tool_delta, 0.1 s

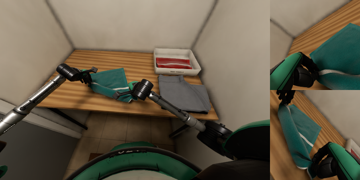R -16 458 302, -1 100 3, -27 -3 96, 2, tips 13 44 122, 18 60 125, 4 60 125, -13 54 122, -28 55 109. L -308 455 404, -2 100 4, 27 4 -96, 0, tips 15 -46 122, 21 -58 126, 5 -55 125, -13 -50 121, -28 -52 109. Base. Head -7 49. Camera 529, -1 80 60, 100 1 0

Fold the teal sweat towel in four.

R502499499500500500498t507532481i502478490m500488495r500499500 L498500499500500500501t505468480i498525488m501511494l500500500 B500500500
